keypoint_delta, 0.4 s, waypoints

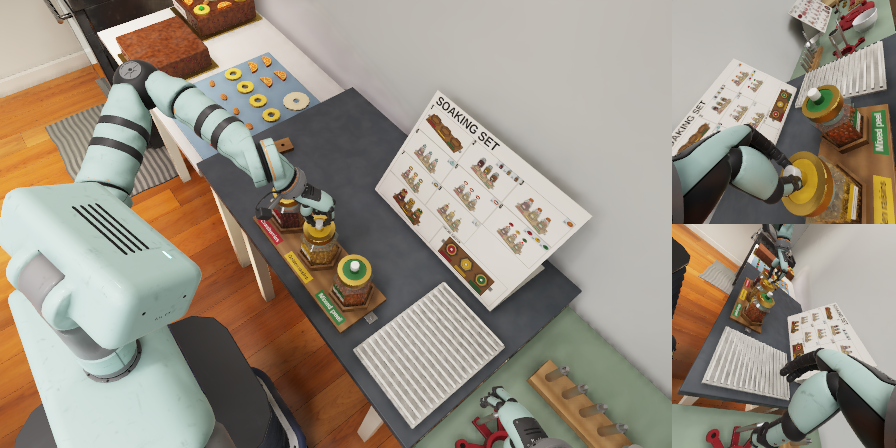R 256 693 77, 0 100 0, -9 0 100, 67, tips 13 0 104, 20 79 106, 6 79 106. L -19 754 483, 0 100 0, -100 0 1, 4, tips 14 -28 104, 13 -51 105, 6 -38 53. Base. Camera 1745, 2 84 54, 100 -2 0

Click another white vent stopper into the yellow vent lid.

R499499501502500495501500504t500500500i500500500m500501500 L500497501504500500495500500t503470485i506530484m500501501 B499500500
